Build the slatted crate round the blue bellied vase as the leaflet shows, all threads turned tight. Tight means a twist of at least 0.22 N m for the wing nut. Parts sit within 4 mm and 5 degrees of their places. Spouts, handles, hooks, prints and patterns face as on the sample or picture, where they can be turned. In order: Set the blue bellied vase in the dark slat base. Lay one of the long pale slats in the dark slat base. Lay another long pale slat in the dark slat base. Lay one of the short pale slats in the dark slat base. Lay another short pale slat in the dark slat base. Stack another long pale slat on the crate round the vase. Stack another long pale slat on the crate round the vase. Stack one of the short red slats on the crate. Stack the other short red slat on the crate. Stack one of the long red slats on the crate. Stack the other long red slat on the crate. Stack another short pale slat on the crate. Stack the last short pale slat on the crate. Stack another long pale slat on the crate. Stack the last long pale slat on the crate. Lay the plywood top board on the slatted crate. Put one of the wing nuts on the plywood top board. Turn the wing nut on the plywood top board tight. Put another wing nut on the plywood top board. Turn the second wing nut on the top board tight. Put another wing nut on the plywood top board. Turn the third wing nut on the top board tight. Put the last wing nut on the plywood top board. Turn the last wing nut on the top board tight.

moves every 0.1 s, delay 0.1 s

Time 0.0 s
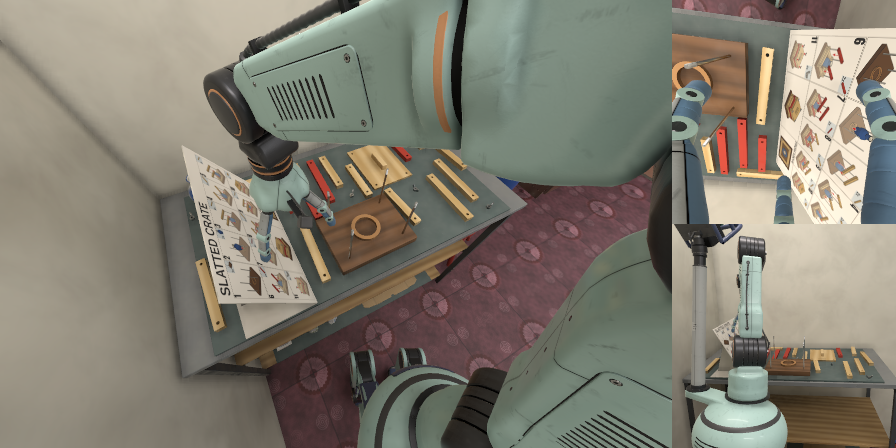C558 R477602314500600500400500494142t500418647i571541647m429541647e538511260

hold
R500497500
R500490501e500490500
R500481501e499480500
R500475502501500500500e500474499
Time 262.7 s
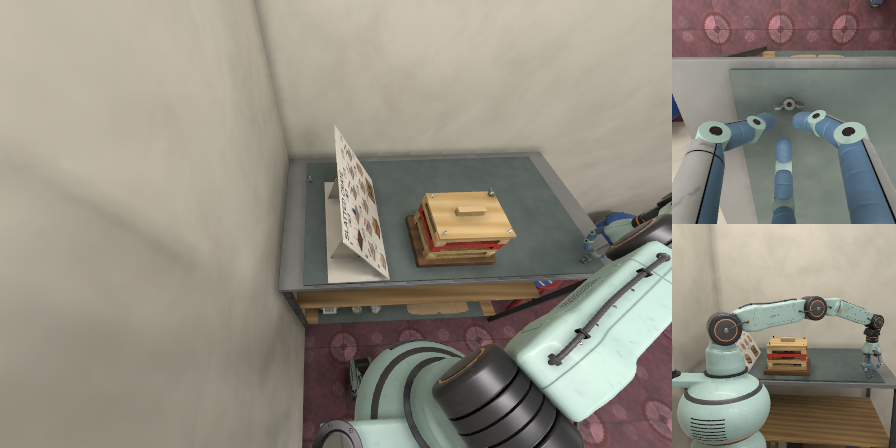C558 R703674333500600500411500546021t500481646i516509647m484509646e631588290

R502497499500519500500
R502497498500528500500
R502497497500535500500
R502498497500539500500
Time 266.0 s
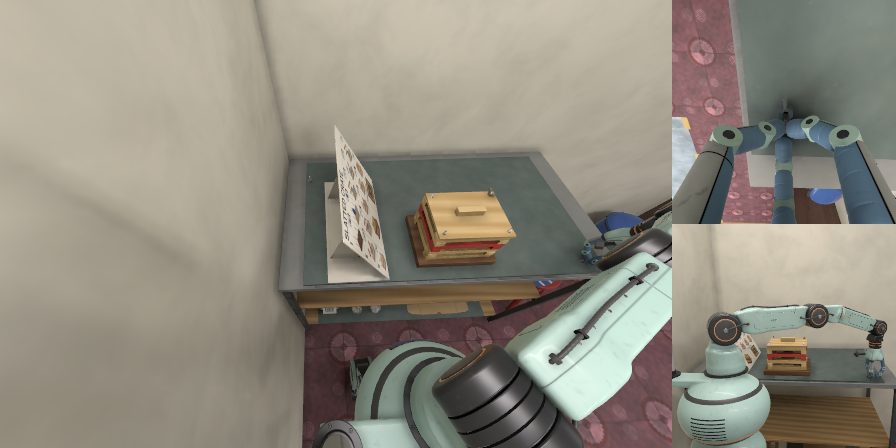C558 R706680329500600500541500591007t500494644i508506643m484509646e633596288

hold
hold
R500497500
R500493500
R500488500
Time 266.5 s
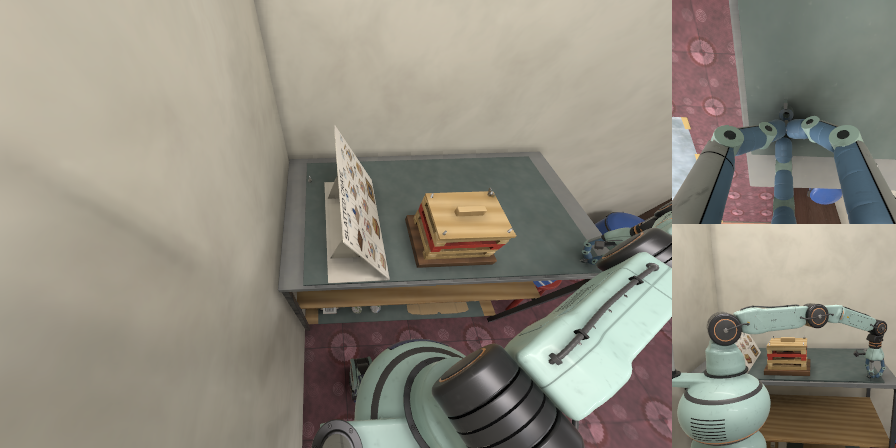C558 R706680329500600500541500591007t500494644i508507643m484509646e633595288

R499484500500499500500
R491481501500494500500
R481478502500488500500
R469474503499479500500
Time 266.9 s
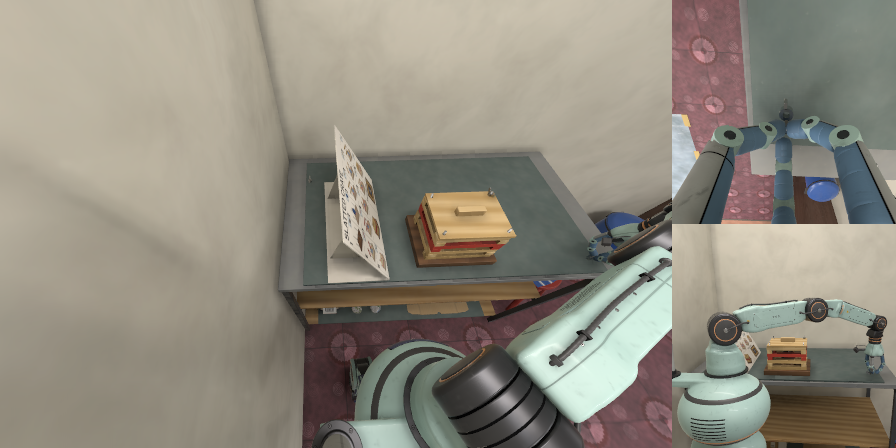C558 R705673330500600500537500593007t500494644i508507643m484509646e632587288

R460471503499471500500
R456471503499466500500
R456473503498463500500
R457475503498461500500
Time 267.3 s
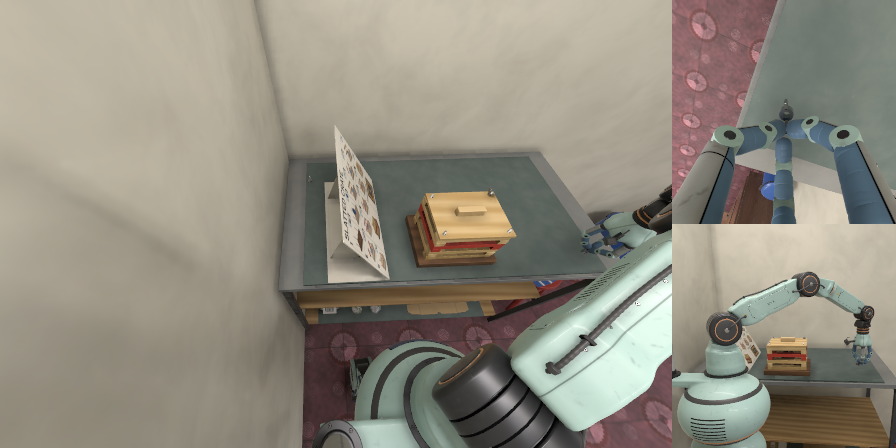C558 R689661331501600500498500600007t500494644i508507643m484509646e622561289

R460477503499461501500
R461478503499461500500
R462479503499461500500
R462480503499461500500
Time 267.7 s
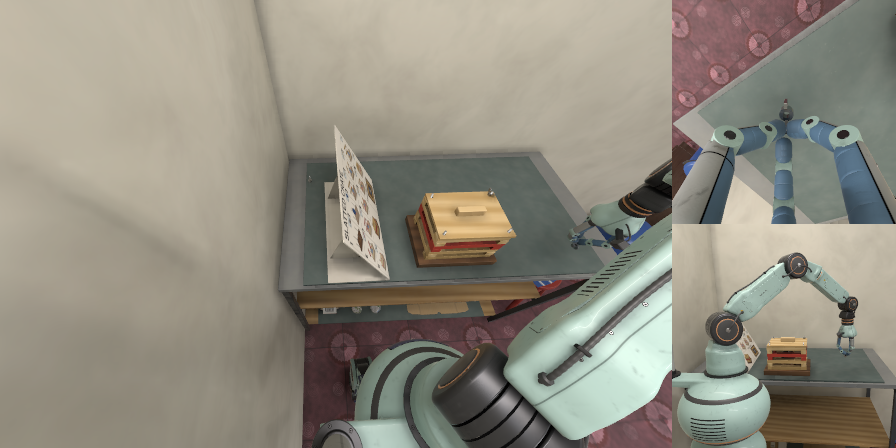C558 R671651332503600499443502582007t500494644i508507643m484509646e609543289

R464481503499462500500
R463481503499461500500
R462481503500461499500
R460481503500461499500
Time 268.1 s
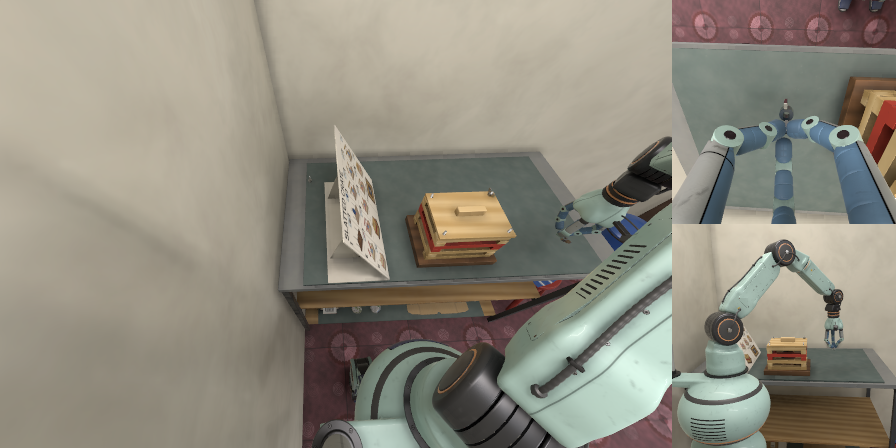C558 R655642334504600500407503536007t500494644i508507643m484509646e597531286

R459482503500462500500
R456482504500462500500
R453482504500462500500
R452484504500466500500
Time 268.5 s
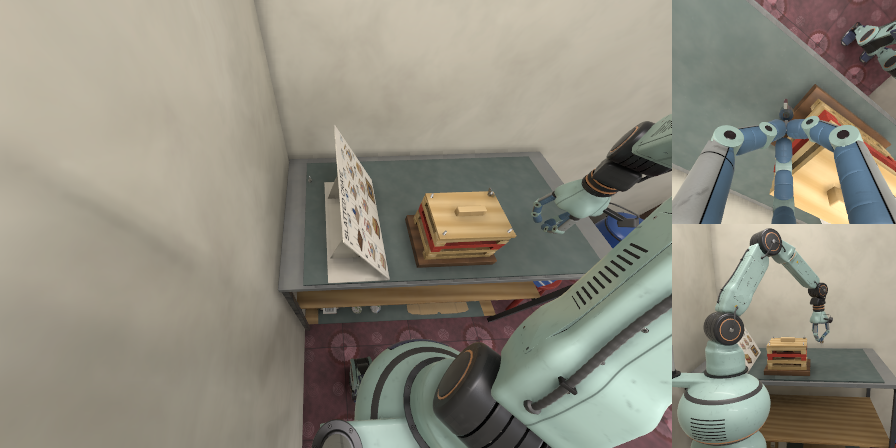C558 R636634335504600503403505478007t500494644i508507643m484509646e584521282

R453489504500470500500
R465499503500478500500
R477507502500486501500
R489507501
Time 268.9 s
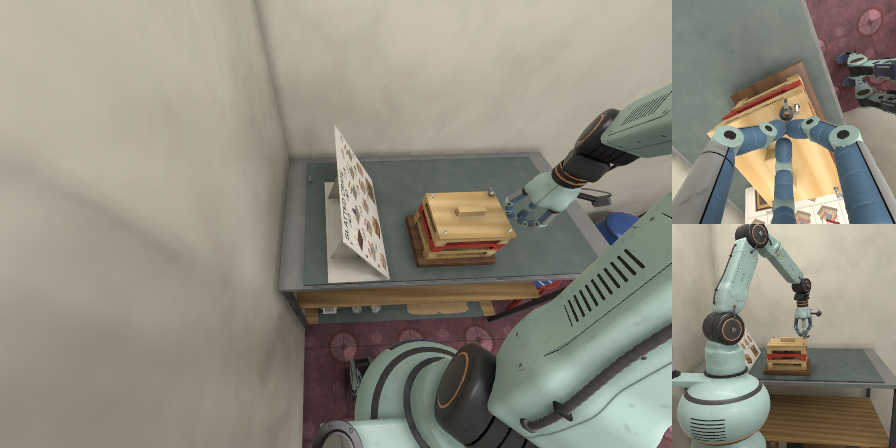C558 R617630337504600505422506438007t500494644i508507643m484509646e573515277

R497503500500498501500
hold
hold
R500503497500501499500
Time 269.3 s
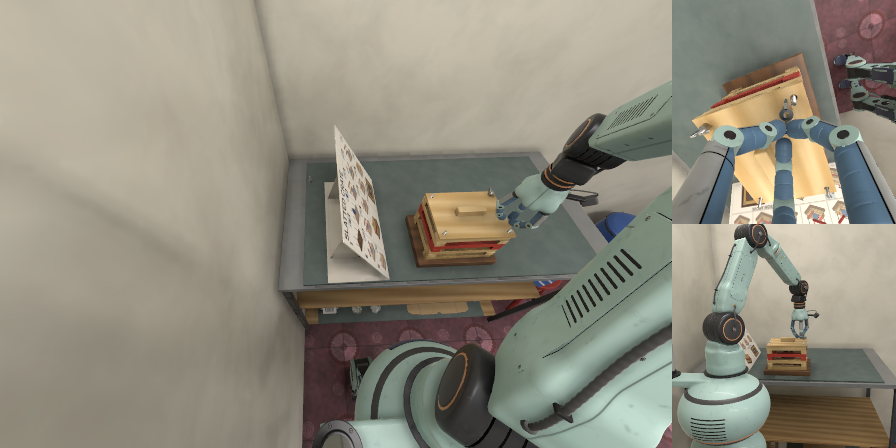C558 R614631337502600505426505433007t500494644i508507643m484509646e572515277

R499507494
R499507495500500499500
R499506498
R500505500
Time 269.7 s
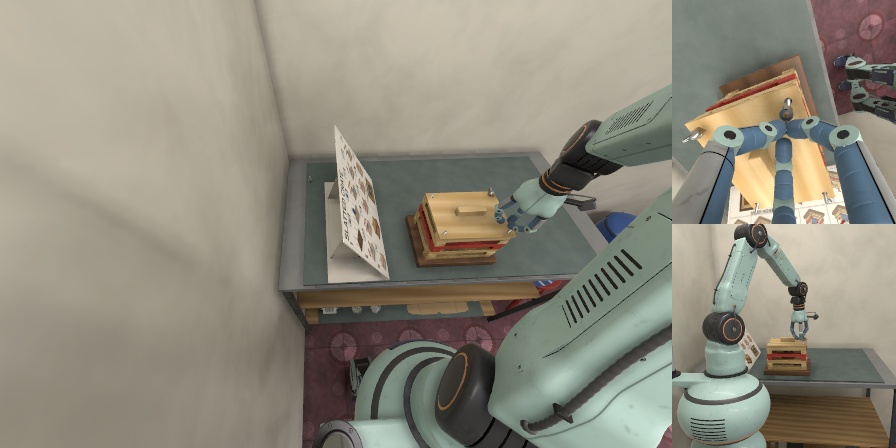C558 R614634335504600505426506433007t500494644i508507643m484509646e572515277

R501505500
R501504500
R501504500
hold
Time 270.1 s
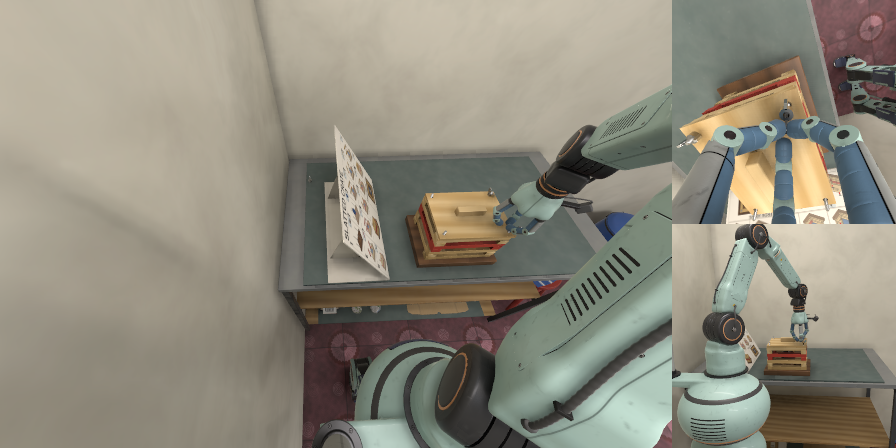C558 R614636335504600505426506433007t500494644i508507643m484509646e573516278

R500501499
hold
R500500500
hold
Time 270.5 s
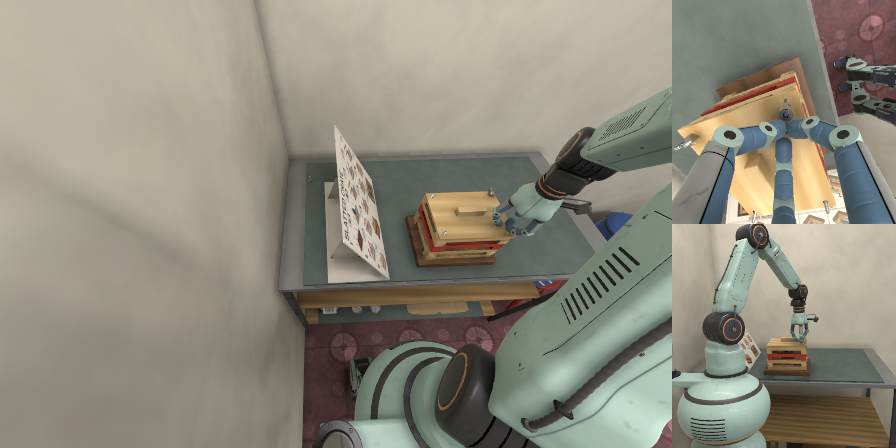C558 R614636335504600505426506433007t500494644i508507643m484509646e573516278

R500502500
R500504500
R500505500
R499505500
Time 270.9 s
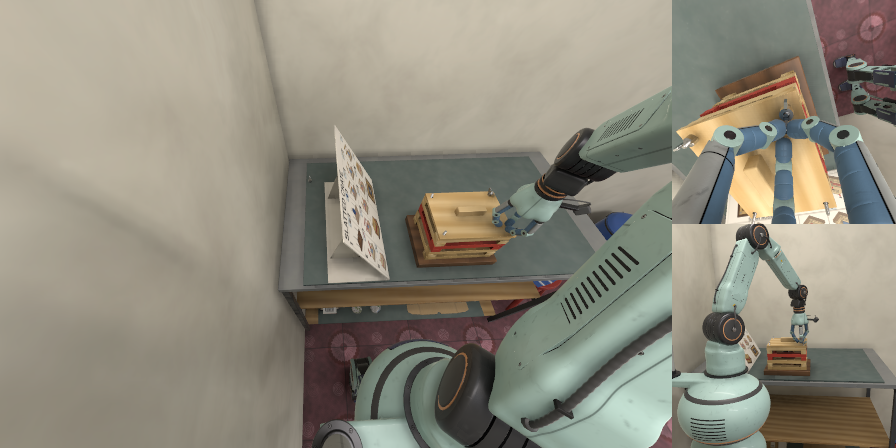C558 R614637335504600505426506433007t500494644i508507643m484509646e574516279

hold
R500501500
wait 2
R500501500499501500500t500502499i498497499
Rt500500501i499500500
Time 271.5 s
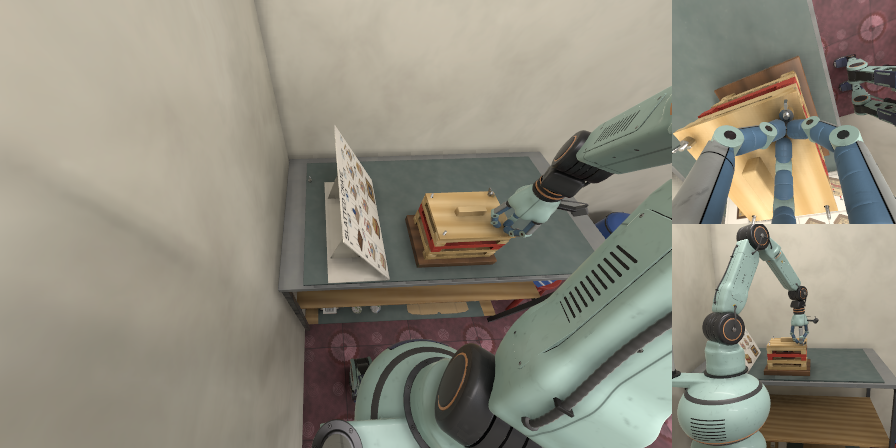C558 R614638335504600505426506433007t500494644i507507643m484509646e574517280

R501500500498502501500t500498500i502501500m498501500
R502499500498503502500t500496500i504502500m496502500
R502499501498503503500t500484500i512505501m491505500
R503498500497503503500t500473501i522510503m486508500
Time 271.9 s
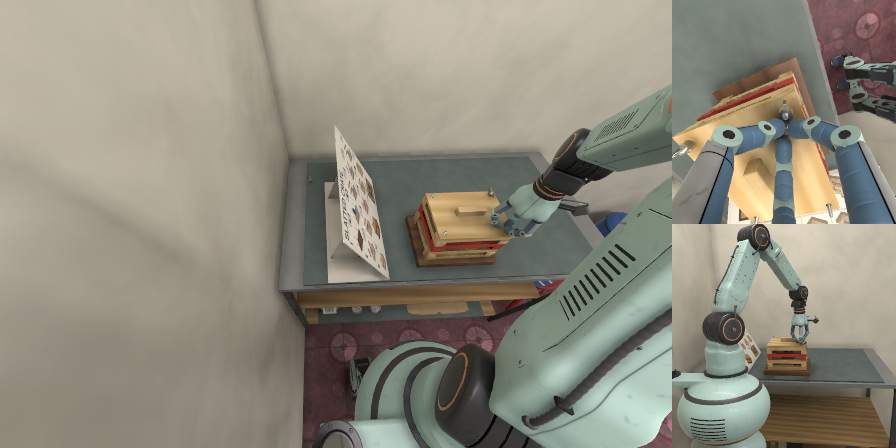C558 R614638335503600503424504436010t500492644i509508643m482510646e575517280

R506499492t500478502i517508503m491506500
R509500485t500488501i511505502
R504500479500501500500t500497501m499501500
R496500477
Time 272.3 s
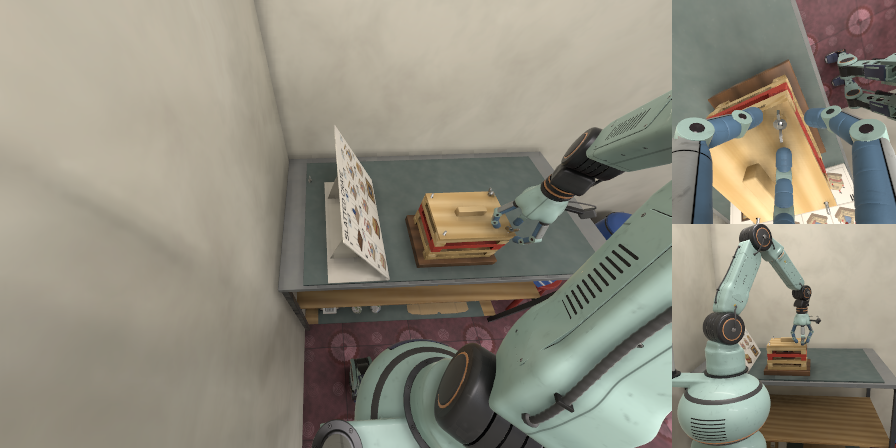C558 R617638332500600500422500438048t500468646i527516646m472516646e576518280

R486500482
R479500488
R478500500t500504499i501500501
R481500511t500504499
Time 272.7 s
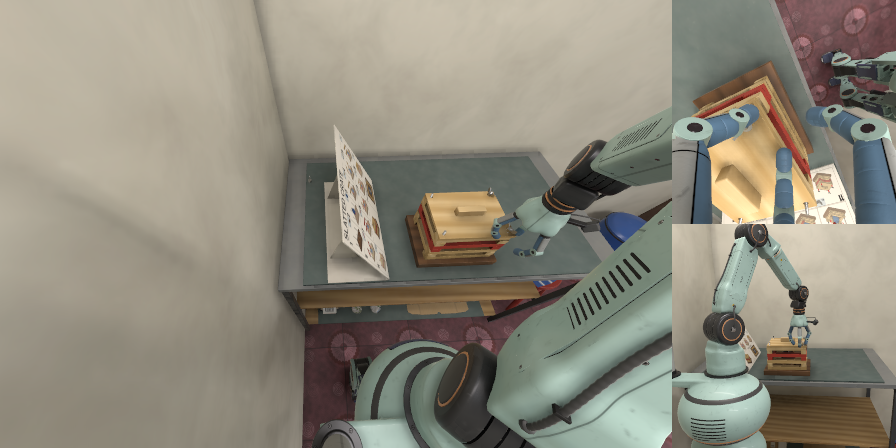C558 R612638324500600500421500439051t500464647i528516646m471517646e572514275

R490500518t500504499
R499500522t500504499
R510500519
R517501510
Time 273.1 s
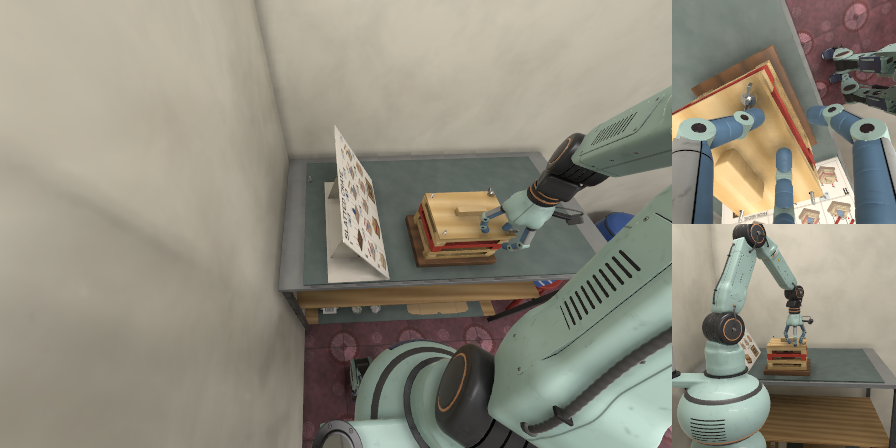C558 R608637330500600500421500439047t500471646i529517647m471517646e572515278

R519501499t500496501
R517501489t500494502
R509500481t500493502
R499500477t500495501
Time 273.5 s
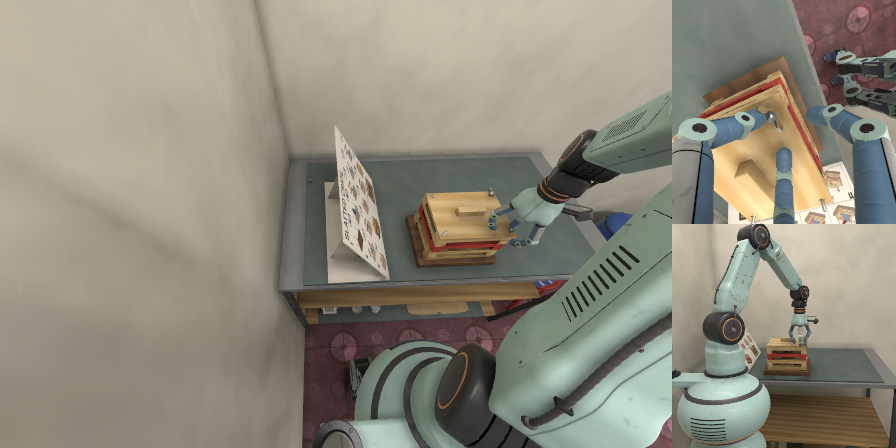C558 R615638330500600500421500438048t500469646i529517647m471517646e575517279

R489500481
R482500489
R481500502t500504499
R484500512t500505499
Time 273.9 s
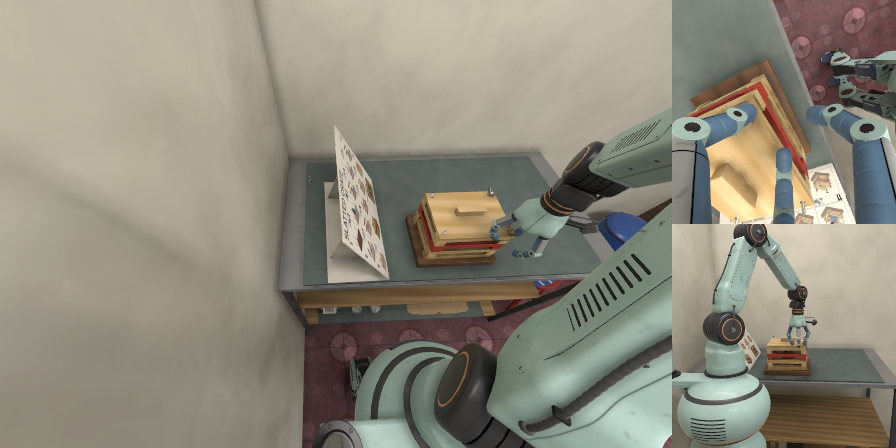C558 R611638323500600500421500438054t500461647i529517647m471517646e572514274

R492500519t500506499
R501500522t500505499
R511501518t500502500
R517501511t500499501
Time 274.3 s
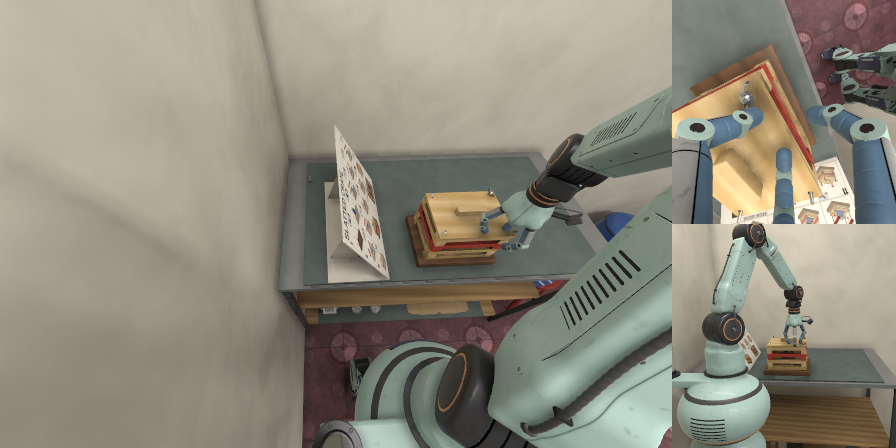C558 R607638330500600500421500439048t500470646i529517647m471517646e571515278

R513500505t500496502
Rt500494502
R502501501t500493502
Rt500493501
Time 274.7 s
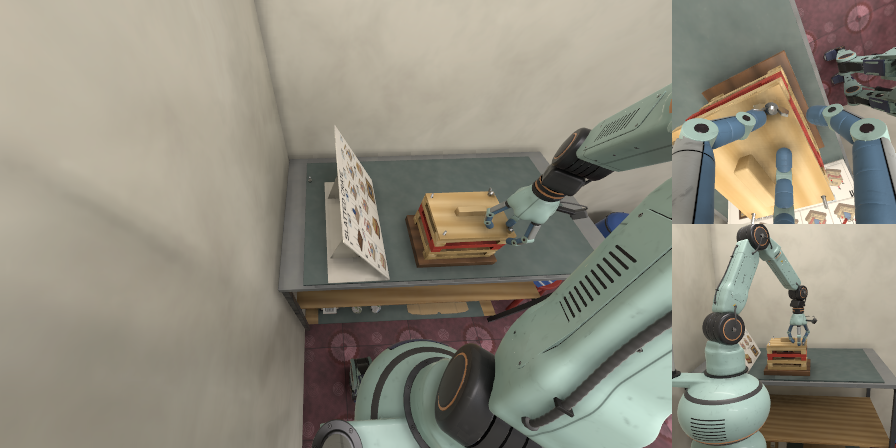C558 R612638332500600500421500438047t500471646i529517647m471517646e574517280

hold
Rt500495500
R504499497
R509499492
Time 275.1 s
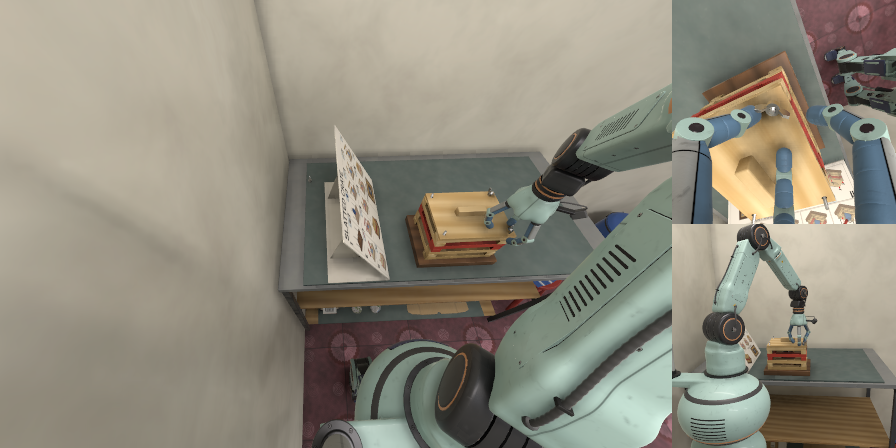C558 R612638333500600500421500438051t500466647i529517647m471517646e574517280

R510500485
R505501480t500500501
R496500479
R486500485t500503500
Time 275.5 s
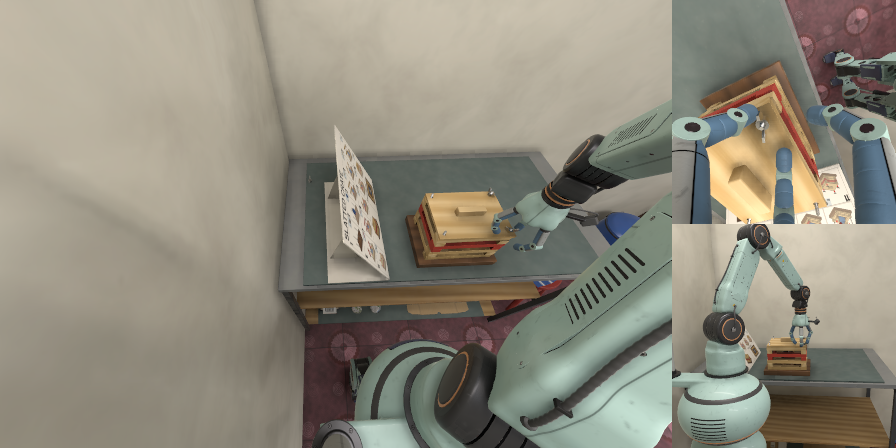C558 R615638327500600500421500438053t500462647i529517647m471517646e575516277

R481500494t500505499
R481500506t500506499
R486500515t500507498
R495500521t500506498
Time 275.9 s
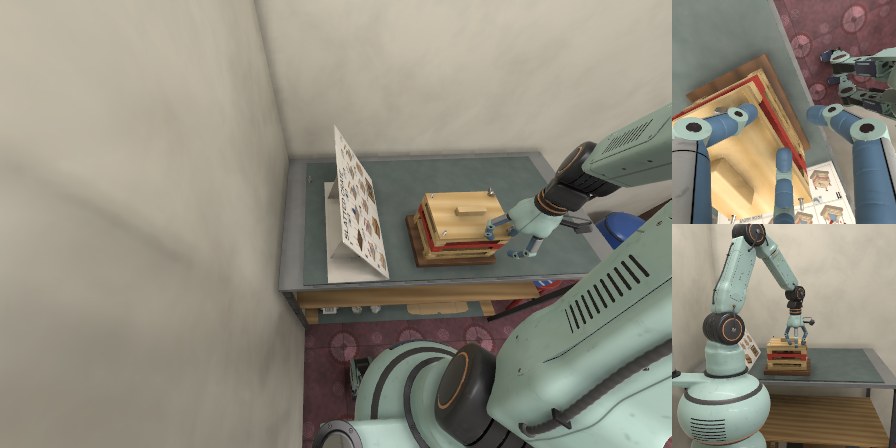C558 R608638324500600500421500438053t500463648i529517647m471517646e571514275

R505500522t500503499
R515501517
R519501506t500498501
R519501495t500495502
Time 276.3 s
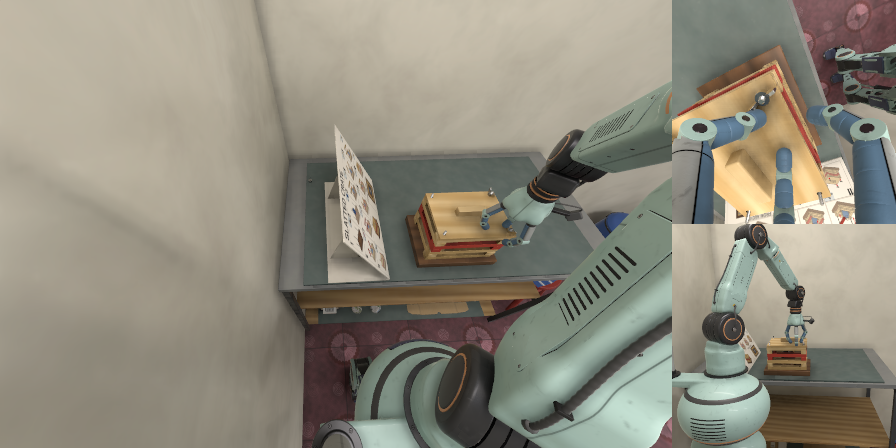C558 R610638332500600500421500438046t500473645i529517647m471517646e573516279

R514500486t500493502
R506500479t500492502
R496501478t500495501
R486501483
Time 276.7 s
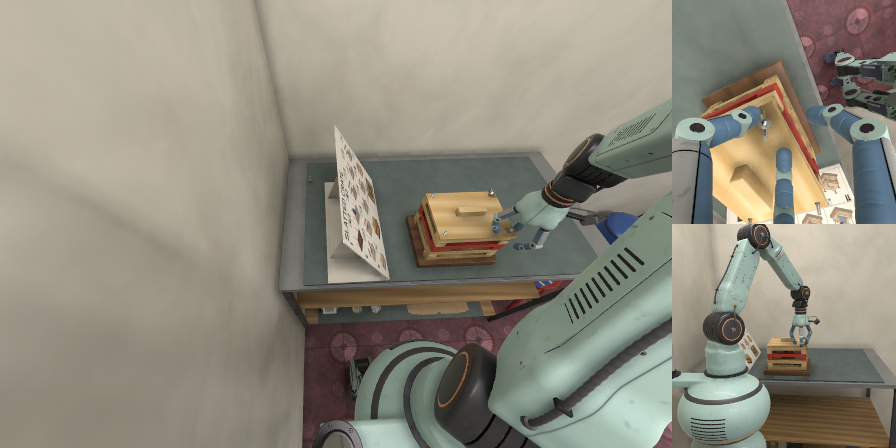C558 R615638327500600500421500438051t500465647i529517647m471517646e575516277

R481500493t500502500
R481500505t500504499
R486500515t500506499
R495500521t500506499
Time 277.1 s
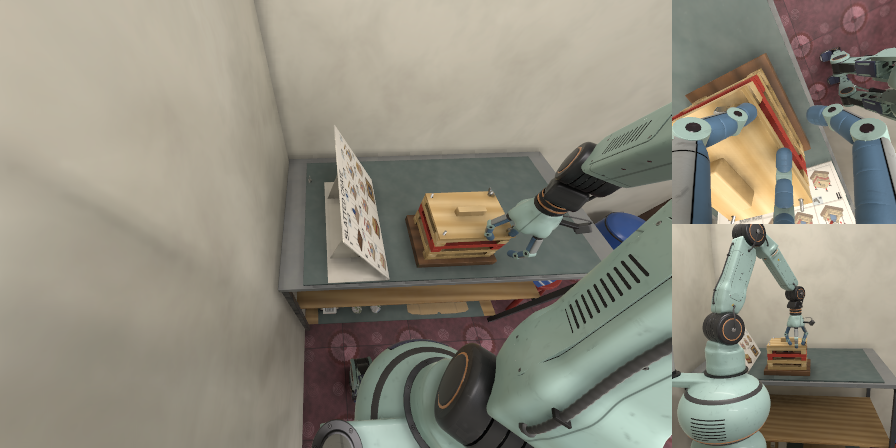C558 R608638324500600500421500439053t500462648i529517647m471517646e571514275

R505500521
R514500517
R519500507
R519501495t500496501
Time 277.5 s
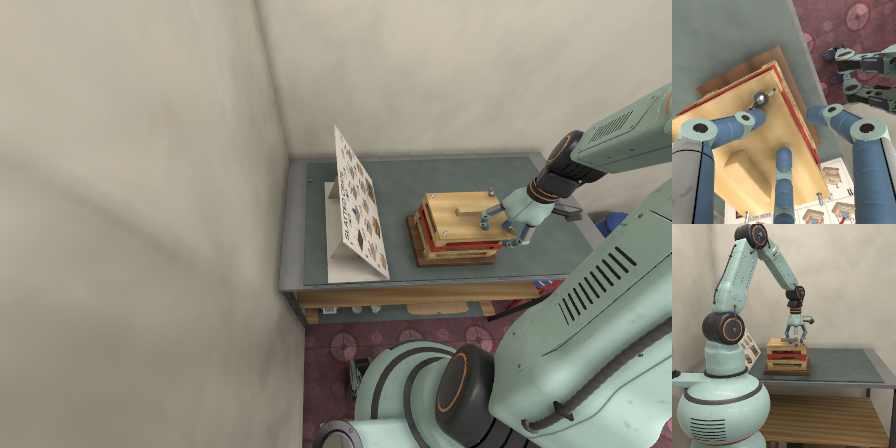C558 R610638332500600500421500438047t500471646i529517647m471517646e573516279

R515501494500498500500t500495501
R508500504500495500500t500494501
R503500510500495500500
R500500507500497500500t500499500
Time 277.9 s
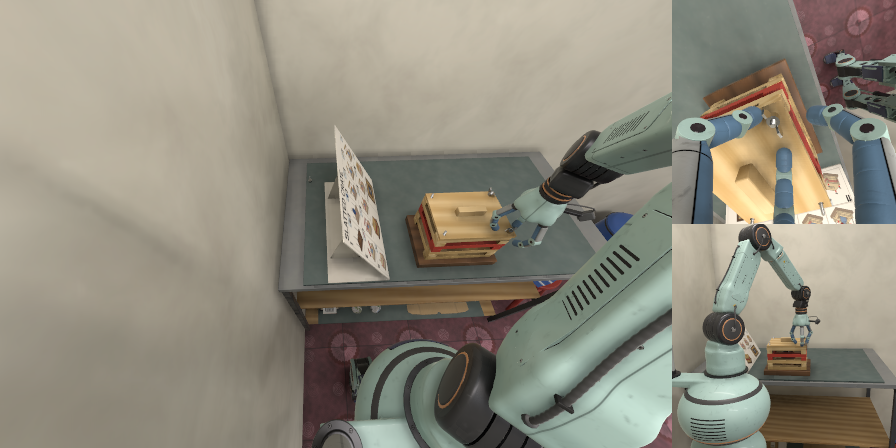C558 R616638332500600500424500436050t500467647i529517647m471517646e576518280

Rt500501500
hold
hold
Rt500516500i490494501m509495500
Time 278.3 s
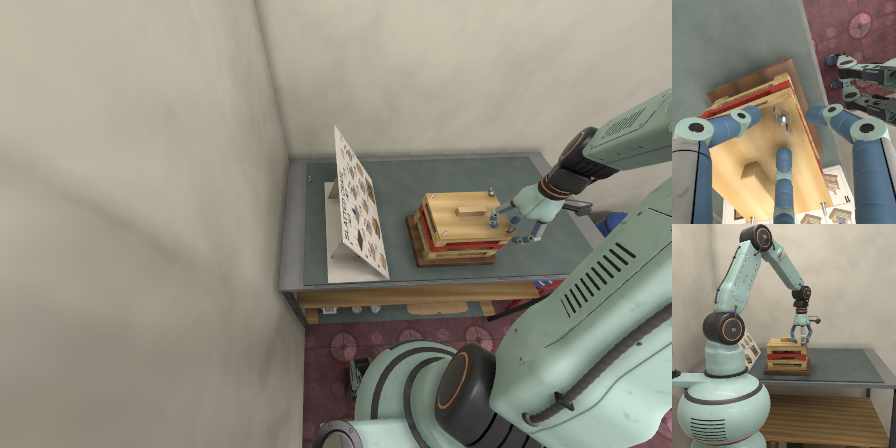C558 R616638334500600500425500433050t500467647i529517647m471517646e576518281

hold
Ri489494500
Ri490494499
hold
